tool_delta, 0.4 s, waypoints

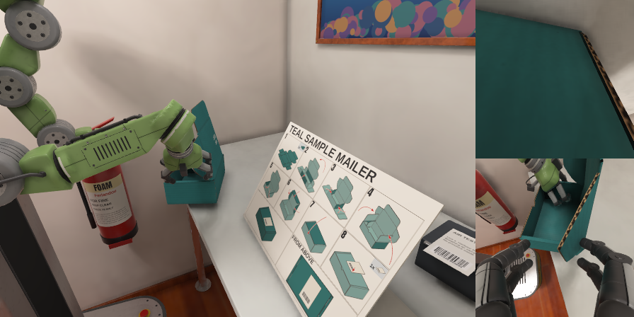R -159 348 678, -8 76 64, 99 0 12, 77, tips 18 -46 147, 18 47 146, -18 46 146, -18 -46 146. L -141 476 944, 60 80 9, -13 -1 99, 6, tips 19 11 128, 18 -11 125, -18 -15 126, -18 7 128. Base. Camera 490, -3 42 91, 100 7 0

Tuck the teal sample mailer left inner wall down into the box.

R499504501501500499482t500500499i500489500m500500500r500500500 L504500505499501497494t500492496i500508495m500517492r500487492 B500500500
